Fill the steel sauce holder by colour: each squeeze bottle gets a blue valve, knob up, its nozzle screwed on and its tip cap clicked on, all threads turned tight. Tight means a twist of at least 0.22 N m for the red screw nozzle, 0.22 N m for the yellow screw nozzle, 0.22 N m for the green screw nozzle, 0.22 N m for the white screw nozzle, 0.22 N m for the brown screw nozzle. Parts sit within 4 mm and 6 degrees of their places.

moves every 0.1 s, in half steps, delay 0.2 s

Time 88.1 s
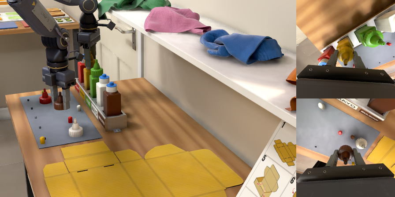C522 R432641600501600500586500448043e400530551 L444632670500600500455500411043e373542656

R598430516500420500500 L496508498500622500500
R603450524500422500500 L496508498500620500500e500510524
R608470531499424498500 L497510499499624503500
R593488531499436498500 L497508499501620502500
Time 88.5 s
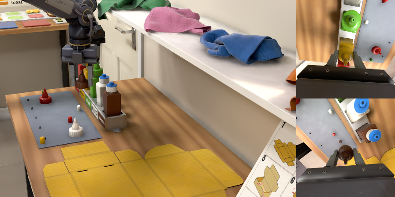C522 R455625604499600501599500510043e407535548 L444632670500600500401500490043e372543662

R570498525499452498500 L496510501500620500500
R547502519501468497500 L496510501500618500500
R523502509502484499500 L497508499500598500500
R507500503 L497508499500572500500
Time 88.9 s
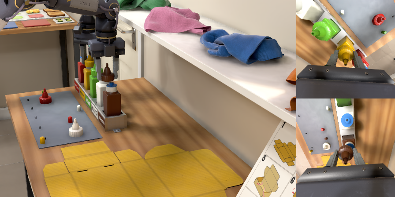C522 R469625609500600500591500540043e416545554 L444632670500600500427500568043e371545669

L497508499500538500500
hold
hold
L497508499500500500500
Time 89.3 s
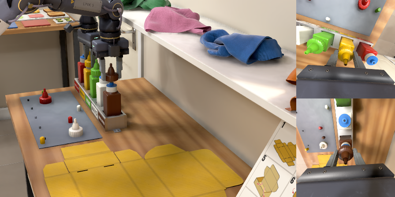C522 R469625609500600501591500541043e417545554 L444632670500600500445500584043e370546671

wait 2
R500504500499480498500 L497506499500498500513
R500510500499458498500
R499514498498432501500
R499512498498414501500 L497506499501496502500
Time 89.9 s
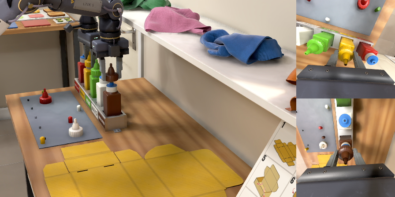C522 R469625609500600500587500550043e417546554 L444632670500600500446500584043e370546671

R497510499500404500500 L497506499501474502500
R497508499500404500500 L497500499500448500500
R497506499500424500500 L496496498501416497500
R497504499500452500500 L497496499502392499500
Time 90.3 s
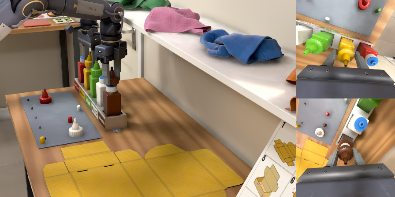C522 R469629609500600499534501594043e420549551 L444633670499600500431500573056e371546670

R497504499502498499500 L497498499500382500500
R499508498502542499500 L497498499500378500500e511494466
R497510499500582500500 L497498499500376500500
R497512499500608500500 L499498498500378500500
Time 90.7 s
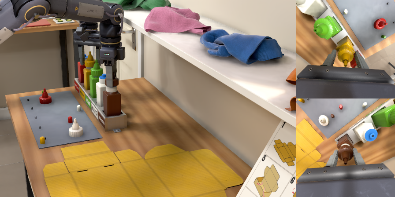C522 R469630609500600500527500596043e420550551 L444633670500600500400500500056e372543664

R498512501500620500500 L498500501500380500500
R500510500499624498500 L498498501500376500500
R497504499499622498500 L497498499500376500500
R497506499500624500500e492494517 L499498498500378500500e513502462
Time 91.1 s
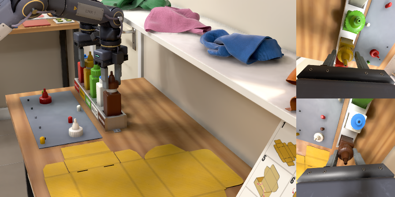C522 R469632609500600500583500555043e418547555 L444633670500600500429500430056e373542658

R497506499500622500500 L497498499500380500500
R497506499500624500500 L499498498500378500500
R497506499499622498500 L498498501501378502500
R497506499499620498500 L498498501501380502500
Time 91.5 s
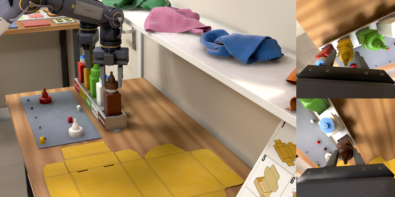C522 R469632609500600500591500459043e416545559 L444633670500600500521500402056e375542650

R497506499499620498500 L497498499500380500500
R497506499499620498500 L497498499502380499500
R497506499499620498500 L500498500502380499500e513512462
R497506499499622498500 L499498498500380500500
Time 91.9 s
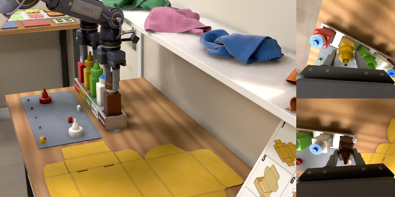C522 R469632609500600500527500404043e412543564 L444633670499600500589501454056e377543643

R497506499499624498500 L497498499500378500500
R497506499499624498500 L498498501500376500500
R497506499500620500500 L500498500502380499500
R497506499500620500500 L498498501502384499482e514520467
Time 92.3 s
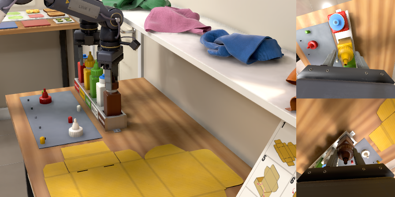C522 R469632609500600500451500413043e409541570 L444632670499600500596501529056e379546636

R497506499500620500500 L497498499500406500500
R497506499500622500500 L497500499500428500500
R497506499500622500500 L499498498500462500500
R497506499500616500500
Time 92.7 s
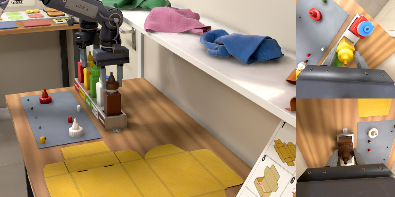C522 R469632609500600500400500493043e405541576 L444632670499600500544500590056e381549631

R497506499500598500500
R497506499499570498500
R497506499500538500500 L498498501500500500493
R497506499500514500500 L498498501500500500504
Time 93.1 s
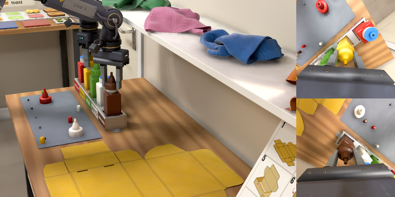C522 R469632609500600500416500555043e403542582 L444632670499600500539500592044e381549630

hold
hold
hold
hold
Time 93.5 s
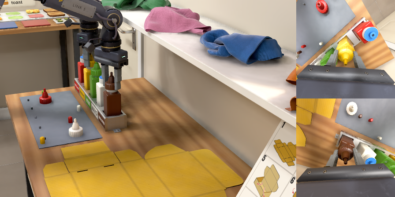C522 R469632609500600500424500565043e402542582 L444632670499600500539501592044e381549631

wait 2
R497504499500498500512 L497500499502524499500
R497502499 L497500499502552499500
L497500499499586498500
R497502499500494500500 L498500501500608500500
R497502499500474500500 L497500499500618500500
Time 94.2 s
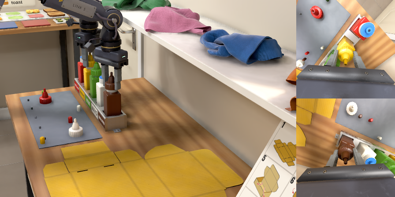C522 R469632609500600500423500564047e402542582 L444632670500600500575500566044e380547633

R498500501500448500500 L497500499500622500500e494492531
R498498501500416500500 L497500499500624500500
R497496499500392500500 L497500499498620501500
R497496499500380500500 L497500499498620501500
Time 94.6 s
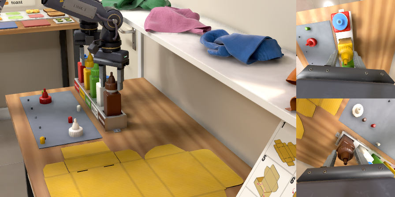C522 R469633609500600500403500523055e404542580 L444632670500600501599500483044e377544639

R497498499500380500500 L497500499498620501500
R499498498500382500500 L497500499500620500500
R499498498500378500500 L497500499500624500500e497498531
R497498499500380500500 L497500499498620501500
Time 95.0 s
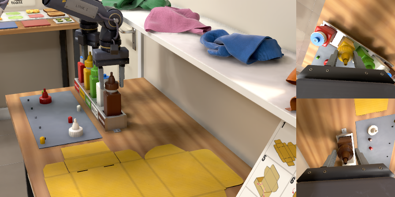C522 R469633609500600500420500440055e407541573 L444633670500600500550500413044e375542647

R497498499500378500500 L497500499498622501500
R497500499498376501500 L497500499500624500500
R497498499498378501500 L497500499500622500500
R497498499500380500500 L497500499500620500500
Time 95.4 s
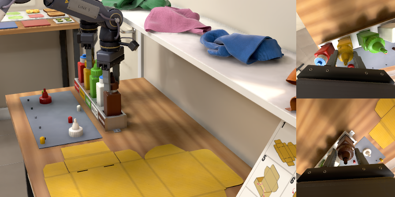C522 R469633609500600499485500401055e410542567 L444633670500600500474500403044e374542654

R497498499500380500500 L497500499500620500500
R497498499500378500500 L497500499498622501500e501510526
R498498501498378501500 L498500501498622501500
R499498498498378501500 L497502499500622500500
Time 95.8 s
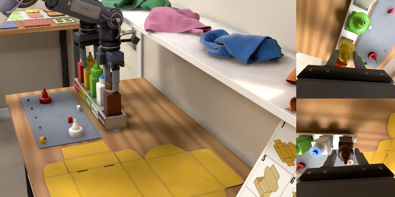C522 R469632609501600500567499425055e413543562 L444633670500600500409500458044e372542661

R497498499500378500500 L497502499500624500500
R497498499501380502500 L497502499500620500500
R498498501500378500500e520520477 L498502501500616500512
R500500500500376500500 L498502501501598502500
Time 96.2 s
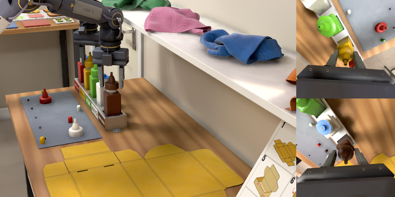C522 R469632609500600500600500504055e417546557 L444633670500600500410500543044e371544667

R499500498500380500500 L498500501501570502500
R497498499500378500500 L497500499500540500500
R497498499500382500483 L497500499500510500500
R497498499500404500500 L497500499500476500500
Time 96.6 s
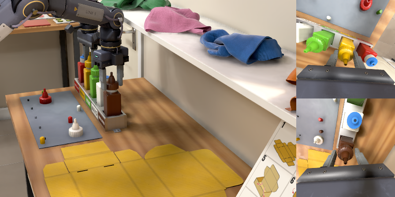C522 R469632609500600500559500580055e420549552 L444633670500600500445500584054e371546671

R499498498500428500500 L497500499500448500500
R497498499500462500500 L499498498500416500500
R497498499 L499496498500394500500
R497498499500498500500 L497498499500382500500
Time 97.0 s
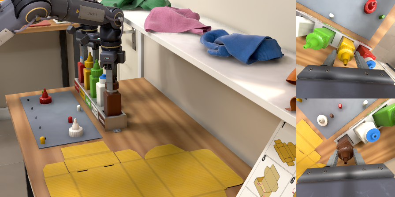C522 R469632609500600500511500599043e422551550 L444633670500600500420500560056e371545669

R497498499500504500494 L497498499500380500500e510494464
R497498499500524500500 L497498499501380502500
R497498499499552498500 L499498498501378502500
R497498499499582498500 L497500499500380500500
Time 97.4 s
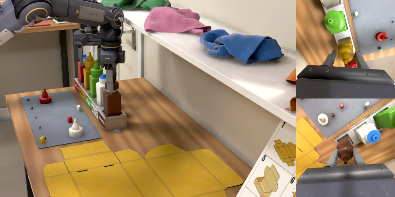C522 R469632609500600500522500598043e421551550 L444633670499600500406499466056e372543662

R497500499500608500500 L497500499502380499500
R499500498500620500500 L497498499500378500500
R499500498500622500500 L499498498500378500500
R498500501499622498500 L498498501500378500500
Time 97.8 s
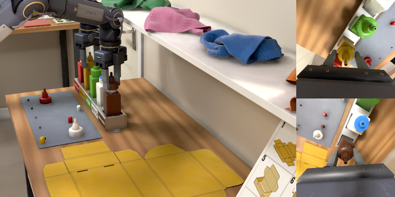C522 R469632609500600500577500564043e419548554 L444633670500600500456500410056e374542656

R497500499499620498500 L497498499500380500500e513504462
R499500498500620500500 L497498499500380500500
R499500498500620500500 L497498499500380500500
R498500501500622500500 L497500499500378500500
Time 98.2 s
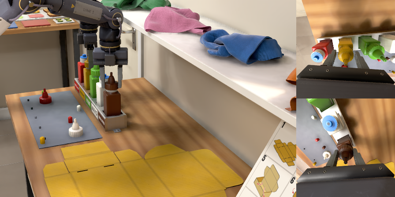C522 R469632609500600500595500470043e416545558 L444633670500600500551500414056e375542648

R498500501500622500500e492496520 L497500499500378500500
R497500499500620500500 L498498501501380502500
R497500499500620500500 L500498500501380502500
R497500499499622498500 L499498498502378499500
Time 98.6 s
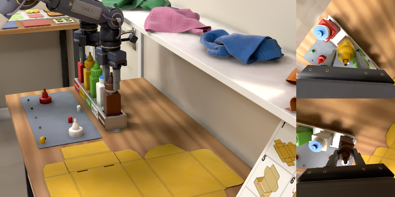C522 R469632609500600500548500412043e413543563 L444633670499600500597501474056e377544641

R498500501499622498500 L497498499502380499500e511516463
R499500498502622499500 L497498499500378500500
R499500498502622499500 L498500501500384500482
R500500500499622498500 L497498499502404499500
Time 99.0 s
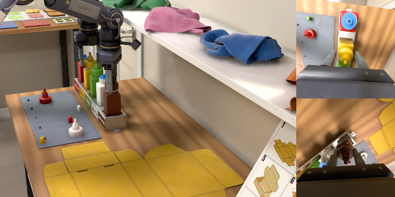C522 R469633609500600500452500412043e410542568 L444633670499600500574501567056e380547634

R498500501499624498500 L497498499502428499500
R497500499499620498500 L497500499500462500500
R499500498499622498500 L498500501
R500500500499620498500
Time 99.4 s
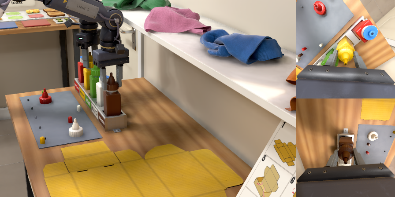C522 R469633609500600500404500471043e407541574 L444633670499600500540500592044e381549630

R500500500499618498512
R500500500499596498500 L497500499500500500494
R497500499499572498500
R497500499499538498500
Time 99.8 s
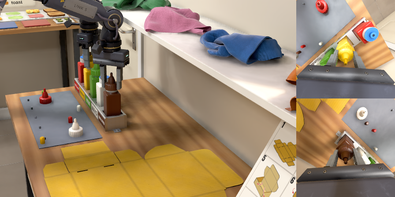C522 R469633609499600500413500550043e404542581 L444633670499600500539500592043e381549631

hold
hold
hold
hold
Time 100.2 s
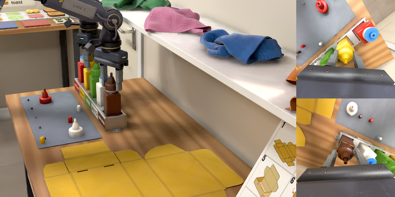C522 R469633609500600500423500564055e403542582 L444633670499600500539500592043e381549630

R497498499500476500500 L498500501500526500500
R497498499500448500500 L498500501500554500500
R499498498500414500500 L498500501500586500500e496494519
R500498500500392500500 L497502499500608500500
R500498500500384500500 L497502499500616500500
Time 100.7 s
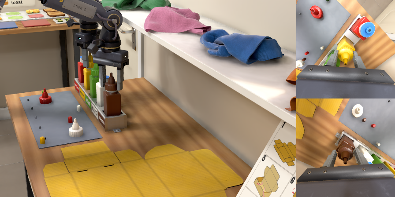C522 R469633609500600499405500533055e404542579 L444633670499600500569500572043e380547633

R498498501500378500500 L497502499498622501500
R497498499500376500500 L498502501498624501500
R497500499500376500500 L498502501498624501500
R497500499498378501500 L497502499500622500500e494494531
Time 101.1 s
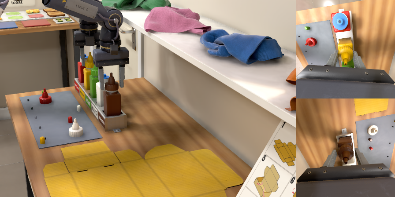C522 R469633609501600500414500449055e407541573 L444633670500600500600500494043e378544640

R497498499498380501500 L497502499500620500500
R499498498500378500500 L497502499500622500500
R497498499501380502500 L497502499500620500500
R498498501499382503500 L497502499500620500500
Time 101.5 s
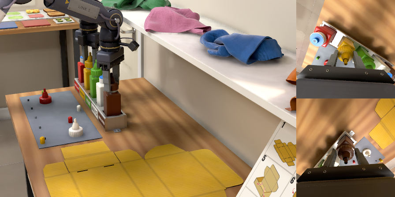C522 R469633609501600500486500401055e411542567 L444633670500600500558500419043e376542647

R498498501498378501500 L498502501501622502500
R497500499500380500500 L498502501501620502500e500506529
R499498498500378500500 L498502501500622500500
R499498498500380500500 L497502499500620500500
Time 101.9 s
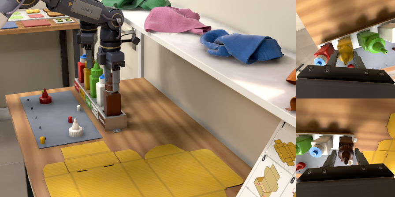C522 R469633609500600499567500426055e414544562 L444633670500600500475500403043e374542654

R497498499500380500500 L497502499500622500500
R497500499500380500500 L497502499500620500500
R497500499500380500500 L497502499500620500500
R497500499500376500500 L497502499500624500500
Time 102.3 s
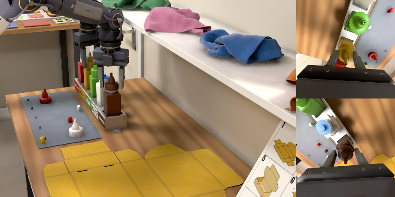C522 R469633609500600500599500515055e417546557 L444633670500600500405500468043e372543661

R497498499498378501500 L497502499500622500500e499510523
R497498499498378501500 L497502499500624500500
R498498501500384500483e518522480 L497502499500618500512
R498498501500404500500 L497502499500596500500
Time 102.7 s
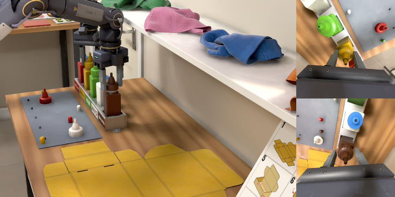C522 R469633609500600499559501580055e420549553 L444633670500600500410500544043e371544667

R499498498500428500500 L497502499500572500500
R497498499500462500500 L497502499500538500500
L497502499500510500500
L499500498500476500500
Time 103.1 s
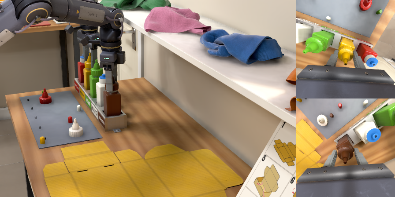C522 R469633609500600499510501600044e422552550 L444634670499600500446500584055e371546671

R497500499500504500500 L497498499500448500500
R497500499500524500493 L497498499502418499500
R497500499500552500504 L497498499502392499500
R497500499502584499500 L499498498500382500500
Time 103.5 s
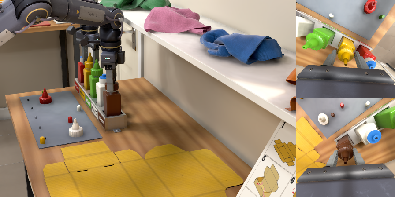C522 R469633609500600499517501599044e422552550 L444634670500600500420500560055e371545669

R497500499502606499500 L499498498500380500500
R498500501502618499500 L497498499500380500500
R498500501502620499500 L497498499500380500500e510496464
R498500501502620499500 L498500501500380500500
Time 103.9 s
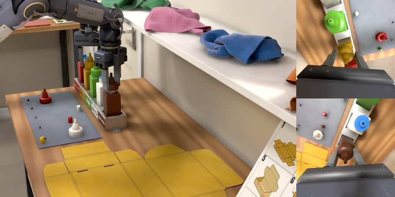C522 R469633609500600499578500563044e419549554 L444634670500600500403500477055e372543663

R498500501502620499500 L500498500500380500500
R498500501499620498500 L498498501500380500500
R500500500499620498500 L497498499500382500500
R500500500501622497500 L497500499500380500500
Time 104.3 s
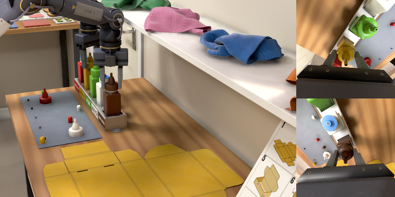C522 R469633609500600500598500481044e416546558 L444634670500600500456500410055e374542656

R499500498501622497500 L497500499501378502500
R499500498499620498500 L497498499501380502500
R499500498499620498500 L499498498502380499500e512506461
R499500498499622498500 L497498499502378499500
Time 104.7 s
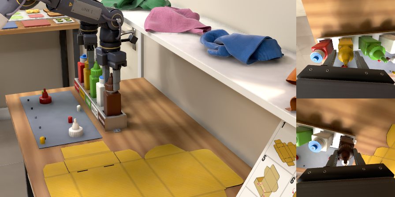C522 R469633609500600500547500412044e413543563 L444634670499600500541500409055e376543649

R499500498499620498500 L497498499500380500500
R499500498499620498500 L498498501500380500500
R497500499499622498500 L497500499500378500500
R497500499500622500500e489502527 L497498499500378500500e513516462
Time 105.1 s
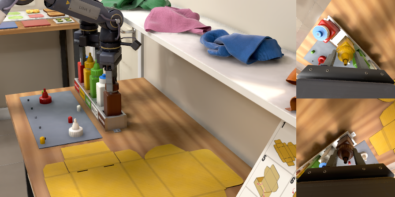C522 R469633609500600500462500407044e410542568 L444634670499600500597501474055e378544642

R497500499500622500500 L497498499500378500500
R499500498498622501500 L499498498502380499500
R497500499498622501500 L497498499502384499480
R497502499500624500500 L497498499500402500500
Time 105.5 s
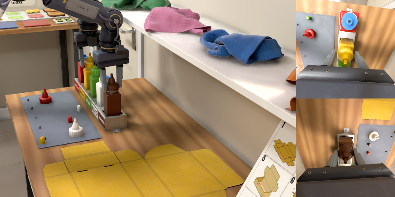C522 R469633609500600500405500470044e407541574 L444634670500600500581500558055e380547634

R496502498499616498512 L497500499500430500500
R497500499500596500500 L499500498500462500500
R497500499500568500500
R497500499500538500500
